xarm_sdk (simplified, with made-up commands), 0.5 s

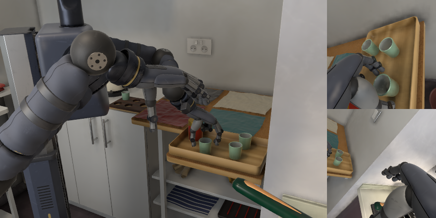R 238 -451 1173, 33 8 -94, 92 21 34, 96, tips 15 -12 123, 21 106 124, 4 106 125, -13 107 122, -28 104 102. L 440 -139 909, 0 0 -100, -99 14 0, 64, tips 15 -7 125, 23 -86 125, 6 -86 125, -10 -40 66, -22 -39 59. Base. Camera 59 -1021 1421, 24 90 -37, 96 -27 -3
right.set_servo_cartesian([238.3, -450.9, 1173.0, 160.1, -0.1, 103.3])
right.set_gripper_position(850)
right.move_thumb(14.9, -12.0, 123.1)
right.move_index(21.1, 105.6, 124.2)
right.move_middle(4.0, 106.3, 125.3)
right.move_ring(-12.5, 106.7, 121.6)
right.move_little(-28.1, 104.4, 102.2)
left.set_servo_cartesian([439.7, -139.4, 909.2, -179.8, 0.1, -97.9])
left.set_gripper_position(567)
left.move_thumb(15.2, -7.2, 124.5)
left.move_index(23.5, -86.1, 125.4)
left.move_middle(6.2, -86.3, 125.4)
left.move_ring(-9.8, -40.4, 65.8)
left.move_little(-21.6, -38.8, 59.3)
base.move(0.0, 0.0, 0.0)

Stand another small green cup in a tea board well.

right.set_servo_cartesian([238.3, -450.8, 1172.9, 160.1, -0.1, 103.3])
left.set_servo_cartesian([439.5, -139.3, 909.3, -179.8, 0.1, -98.0])
left.set_gripper_position(468)
left.move_thumb(15.3, -12.8, 124.5)
left.move_index(23.5, -79.1, 125.4)
left.move_middle(6.1, -79.4, 125.5)
left.move_ring(-9.9, -40.4, 65.2)
left.move_little(-21.2, -39.3, 59.0)
